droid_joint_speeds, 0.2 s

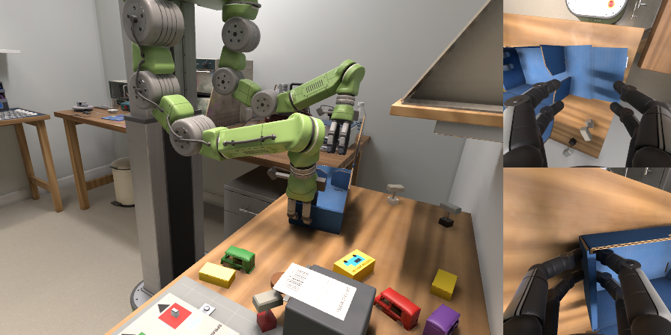R joints -1 -5 45 67 150 137 38, 493 -101 820, -5 35 -94, -12 93 35, 3, tips 18 -11 145, 18 8 145, -18 9 146, -18 -10 146. L joints 11 -17 70 66 124 165 20, 478 203 922, 4 -28 -96, -12 95 -28, 75, tips 19 45 147, 18 -46 147, -18 -44 147, -18 45 147. Torso joints 694. Base. Camera 732 -762 1199, -49 80 -34, 85 53 3

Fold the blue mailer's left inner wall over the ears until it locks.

[0.00, 0.00, 0.00, 0.00, 0.00, 0.00, 0.00, 1.00, 0.000, 0.000, 0.000, 0.000, 0.000, 0.000, 0.000, 0.000, 0.000, 0.000, 0.000, 0.000, 0.77, 0.20, -0.03, -0.50, 0.81, -0.04, -0.42, 0.39, 0.000, 0.000, 0.000, 0.000, 0.006, 0.000, 0.000, 0.000, 0.000, 0.000, 0.000, 0.000, 0.000, 0.000, 0.000, 0.00]
